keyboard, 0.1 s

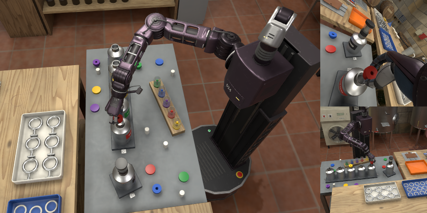R -147 1030 575, 0 100 0, -40 0 -92, 34, tips 12 15 104, 20 62 105, 5 62 105, -9 36 47, -18 35 43. Base. Camera 1250, 3 85 53, 100 -4 0

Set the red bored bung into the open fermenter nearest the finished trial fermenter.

> d1 w1 x15
